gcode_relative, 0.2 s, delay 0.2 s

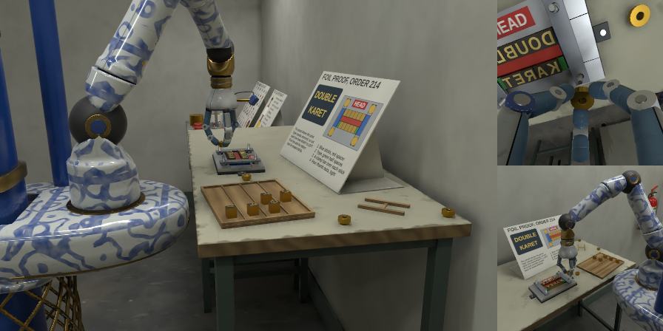R 336 314 90, 0 0 -100, -75 -67 0, 20, tips 0 -15 146, 17 9 146, -16 10 146. Base. Camera 236 -938 359, 13 96 -26, 99 -14 -2

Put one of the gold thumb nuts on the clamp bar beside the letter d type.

G91 G1 X0.3 Y0.1 Z-3.4 A-0.2 B-0.5 C0.0 S4.7
